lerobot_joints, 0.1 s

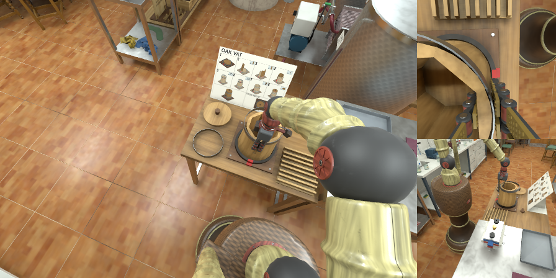R joints -27 -5 68 76 1 44 -75, 459 224 943, -6 -1 -100, -98 -19 6, 15. Torso joints 288. Base. Camera 25 225 1759, 38 23 -90, 53 -85 0
{"j1.pos": -27.1, "j2.pos": -5.4, "j3.pos": 68.4, "j4.pos": 76.3, "j5.pos": 1.2, "j6.pos": 44.0, "j7.pos": -74.9, "grip.pos": 12, "t1.pos": 288.5, "forward.pos": 0.0, "left.pos": 0.0, "turn_left.pos": 0.0}

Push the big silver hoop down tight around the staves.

{"j1.pos": -27.0, "j2.pos": -1.7, "j3.pos": 70.6, "j4.pos": 75.1, "j5.pos": 1.9, "j6.pos": 39.8, "j7.pos": -75.6, "grip.pos": 8, "t1.pos": 288.0, "forward.pos": 0.1, "left.pos": 0.0, "turn_left.pos": 0.0}
